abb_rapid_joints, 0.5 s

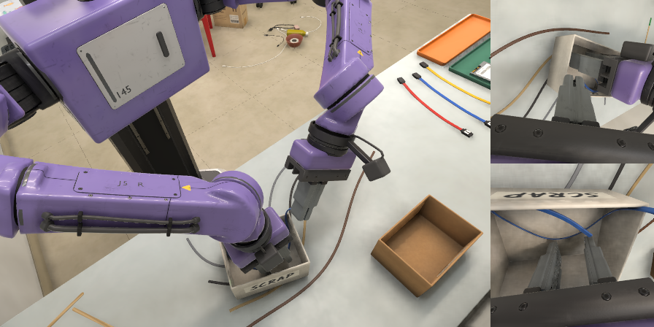R joints 115 23 52 91 95 58 -123, 564 -69 40, 18 16 -97, 24 95 20, 33. L joints 96 33 84 89 -50 -68 -131, 558 8 117, 8 -54 -83, -37 -79 48, 2. Torso joints 666. Camera 711 -197 591, -50 35 -79, 69 71 -12
T_ROB_R: MoveAbsJ [114.8,22.7,51.5,91.3,95.4,58.3,-123.3], vmax, fine, tool0;
T_ROB_R: g_MoveTo 33.1;
T_ROB_L: MoveAbsJ [96.0,33.1,83.9,89.0,-49.6,-67.9,-131.4], vmax, fine, tool0;
T_ROB_L: g_MoveTo 1.6;
Set_torso [666.0];

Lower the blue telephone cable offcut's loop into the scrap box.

T_ROB_R: MoveAbsJ [126.6,34.4,51.0,103.8,97.6,62.0,-126.6], vmax, fine, tool0;
T_ROB_L: MoveAbsJ [96.3,32.4,83.3,89.1,-50.2,-67.5,-130.1], vmax, fine, tool0;
T_ROB_L: g_MoveTo 5.2;
Set_torso [666.8];
